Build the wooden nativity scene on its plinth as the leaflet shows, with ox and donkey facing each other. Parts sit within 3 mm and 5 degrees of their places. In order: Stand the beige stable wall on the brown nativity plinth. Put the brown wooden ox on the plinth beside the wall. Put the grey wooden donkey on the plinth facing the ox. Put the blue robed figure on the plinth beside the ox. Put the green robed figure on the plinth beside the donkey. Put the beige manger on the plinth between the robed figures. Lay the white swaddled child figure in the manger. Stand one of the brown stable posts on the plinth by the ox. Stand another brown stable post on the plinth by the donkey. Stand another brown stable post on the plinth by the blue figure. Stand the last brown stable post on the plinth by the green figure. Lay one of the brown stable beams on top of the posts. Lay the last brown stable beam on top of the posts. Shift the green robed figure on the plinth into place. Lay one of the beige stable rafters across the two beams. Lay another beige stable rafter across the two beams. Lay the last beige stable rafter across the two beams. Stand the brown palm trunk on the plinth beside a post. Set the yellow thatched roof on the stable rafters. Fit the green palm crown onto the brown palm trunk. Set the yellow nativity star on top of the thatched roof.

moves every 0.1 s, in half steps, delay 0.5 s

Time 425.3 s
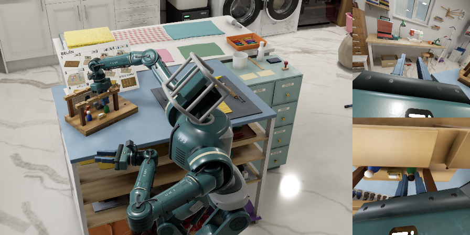C534 R407786710517597483553505584019e470717703 L419759569400499508508500600031e468762491

hold
hold
R500500500500500500511
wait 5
R500496502
R499490502
R497480503
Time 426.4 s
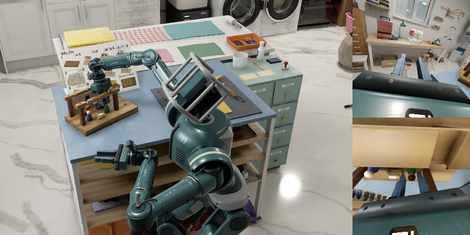C534 R407786710517597483553505584030e470717703 L419759569400499508508500600031e468762491

R495470505
R493460506
R494454508
R492450508
R490446509
R490446509
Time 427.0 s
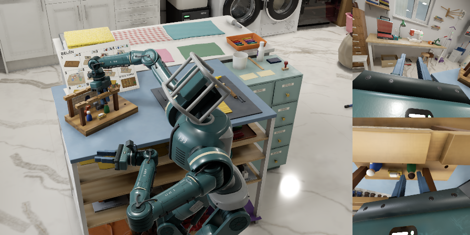C534 R407783710517597483553506584030e470716703 L419759569400499508508500600031e468762491

R492450508
R495462505
R497476505
R497488503
hold
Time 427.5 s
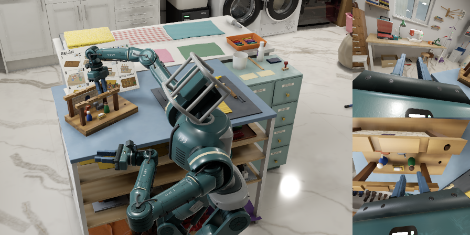C534 R404768713517597483553506584030e466714698 L419759569400499508508500600031e468762491

hold
hold
hold
hold
hold
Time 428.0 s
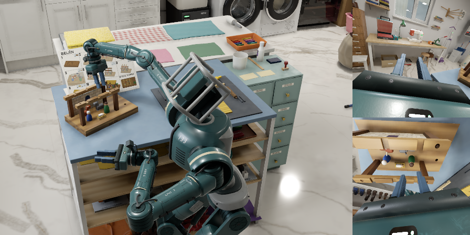C534 R403762714517597483553506584030e464714696 L419759569400499508508500600031e468762491

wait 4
R500494500 L500494500
R500484500e503484503 L500484500e500484500
R500472500e503468503 L500470500e500468500
R500460500e502458501 L500460500e500458500
R500452500e500456498 L500452500e500454500
R500446500e499454496 L500446500e500450500
R500448500e499454496 L500448500e500452500
R500454500e500456500 L500456500e500456500
